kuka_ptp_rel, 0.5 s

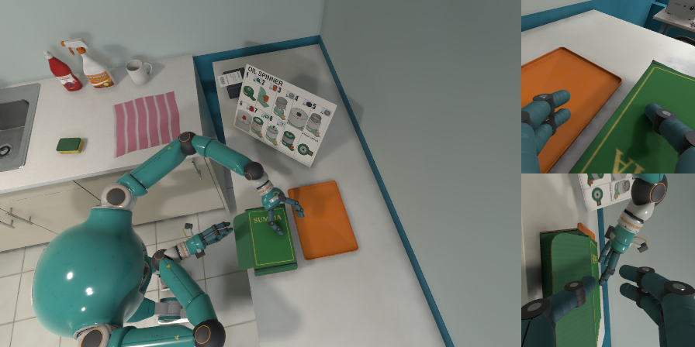R joints 129 36 -88 138 11 -106 109, 478 78 135, 93 36 -10, 11 0 99, 26, tips 0 -22 145, 12 20 146, -12 21 146. L joints 108 67 -64 84 -70 40 -108, 705 88 90, 47 -71 -53, -81 -59 7, 85, tips 0 51 146, 12 -50 147, -12 -51 147. Torso joints 324. Base. Camera 602 -254 1164, 2 46 -89, 99 -12 -4

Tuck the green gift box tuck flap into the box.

R: PTP_REL {A1 0.14, A2 0.06, A3 0.11, A4 0.08, A5 0.07, A6 -0.02, A7 -0.09}
R: GRIP(26.3)
L: PTP_REL {A1 2.45, A2 -5.36, A3 -0.43, A4 -13.24, A5 11.97, A6 10.32, A7 1.45}
L: GRIP(86.9)
L: SET_thumb({thumb_x 0.0, thumb_y 1.1, thumb_z 0.0})
SET_torso({t1 -1.1})
